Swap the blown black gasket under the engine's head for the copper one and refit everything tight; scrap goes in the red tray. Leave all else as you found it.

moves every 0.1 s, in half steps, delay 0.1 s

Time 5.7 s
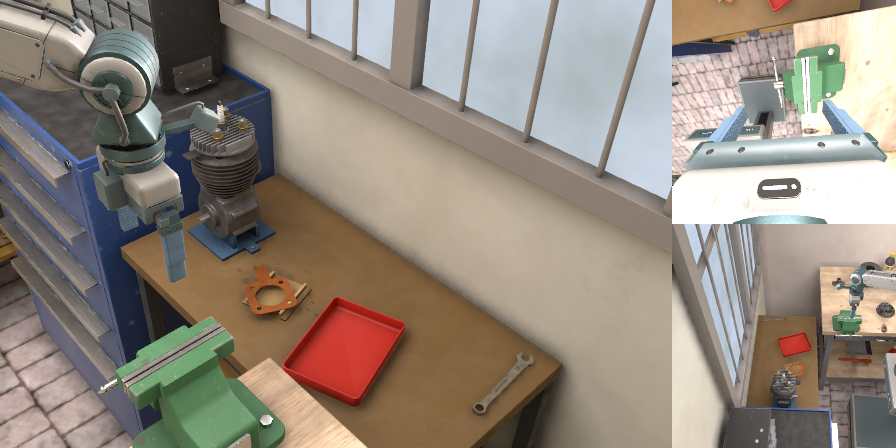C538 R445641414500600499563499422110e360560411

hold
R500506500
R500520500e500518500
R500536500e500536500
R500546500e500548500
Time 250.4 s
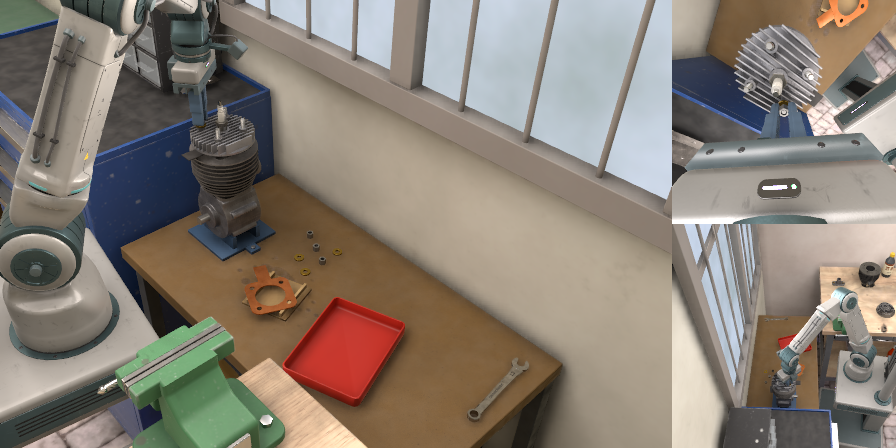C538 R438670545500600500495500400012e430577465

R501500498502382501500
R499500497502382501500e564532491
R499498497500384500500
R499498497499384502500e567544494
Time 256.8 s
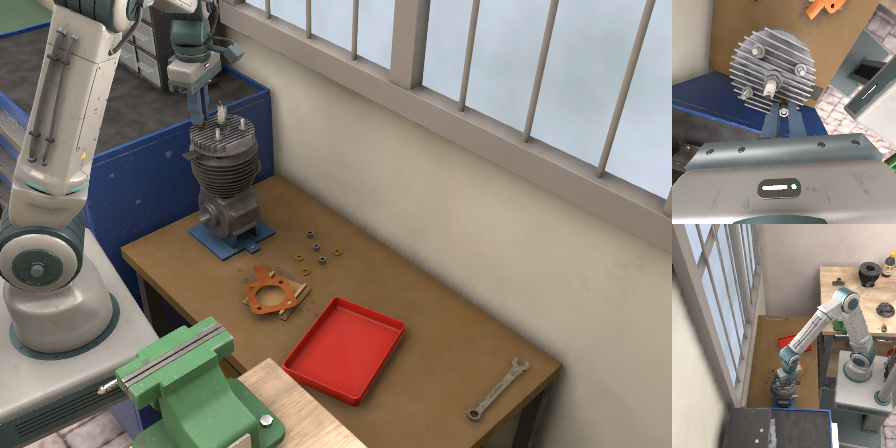C538 R438670545500600500476500403012e428577465

R500500500500384500500e556522489
R500498500500382500500
R501498498500384500500e562532490
R501500498502384501500
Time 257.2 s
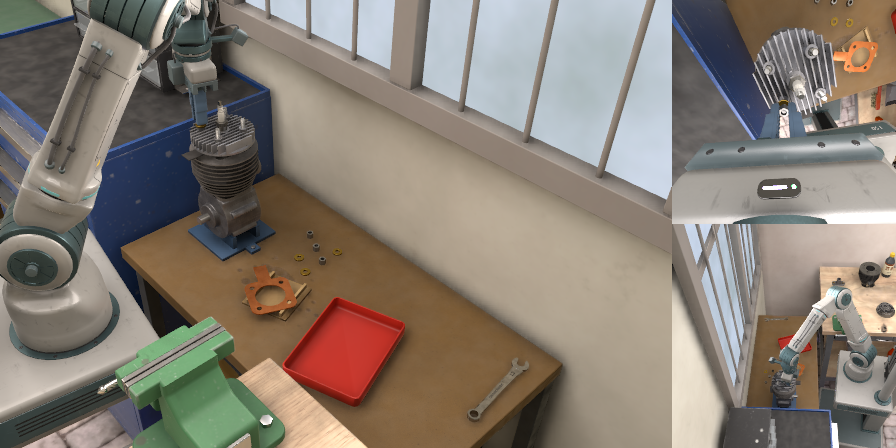C538 R438670545500600500546500411012e439581463

R501500498502384501500e567542494
R499500497500382500500
R501500498500384500500e564552501
R501500498500384500500
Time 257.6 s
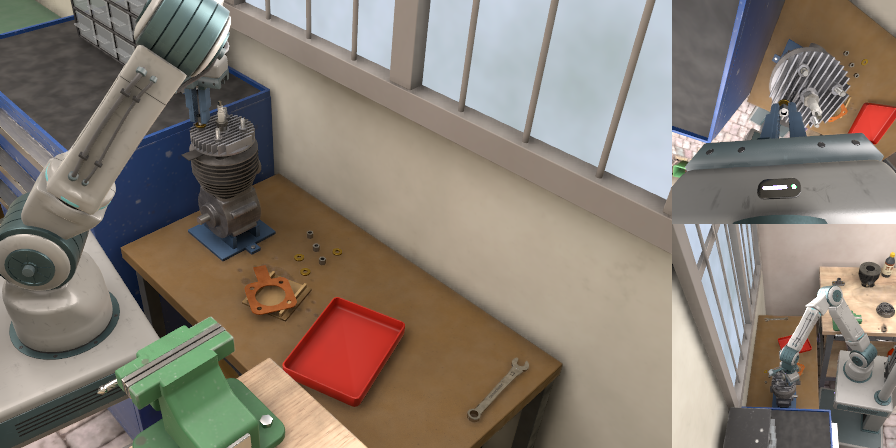C538 R438670546500600500599500483012e452589461

R501500498500384500500e560556506
R499500497500382500500
R501500498500382500500e551558511
R501500498500384500500
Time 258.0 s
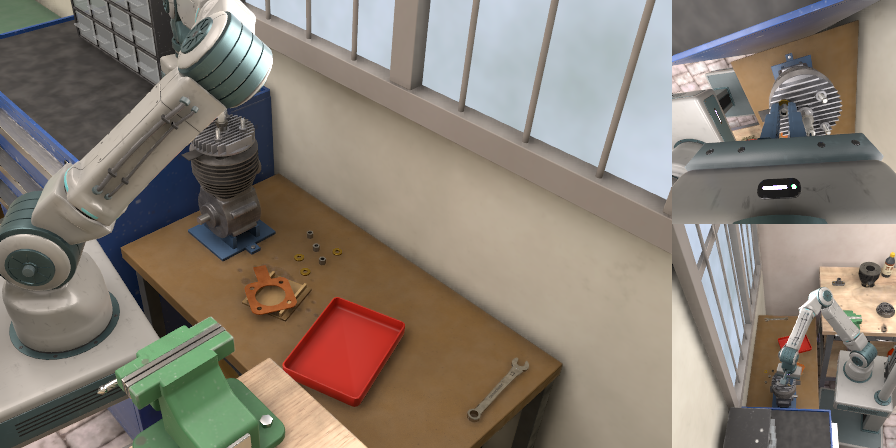C538 R438670546500600500585500552012e464600462

R501500498501384498500e542560512
R501498498503384499500
R501500498500384500500
R499500497500384500500e531556519
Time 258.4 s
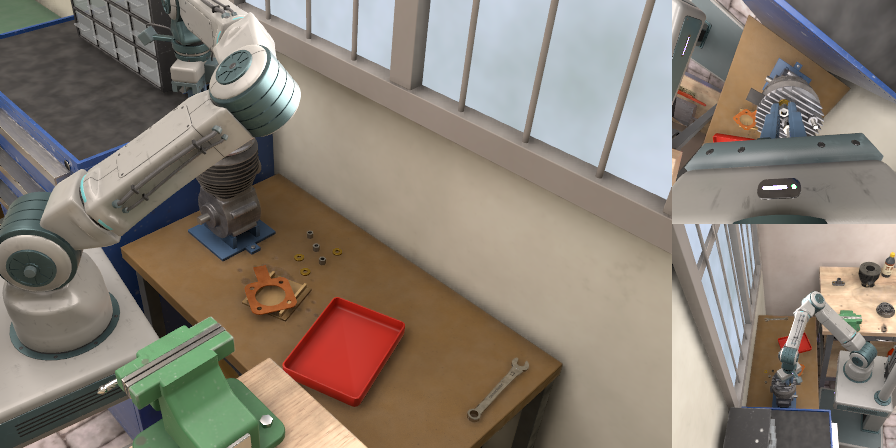C538 R438670546500600500509500600012e473612465

R501500498500382500500
R501498498502390501500e525554518
R501494498500428500500
R499492497
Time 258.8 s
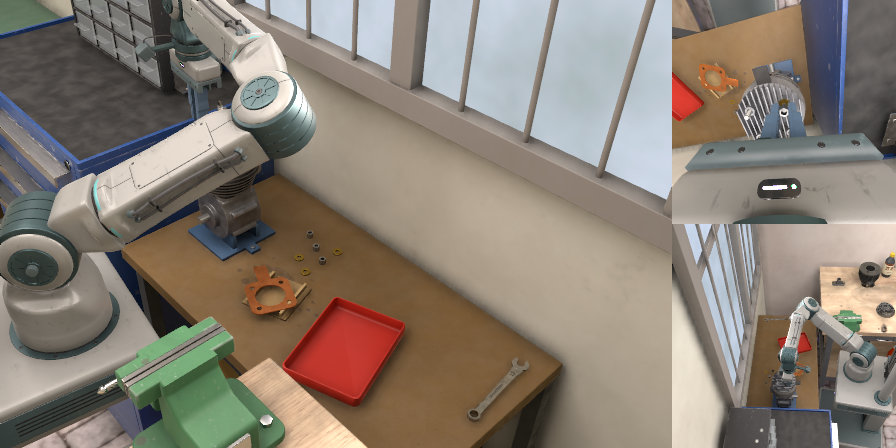C538 R438670546500600500437500577012e478623469

hold
R501496498
hold
hold
R501484498500502500500
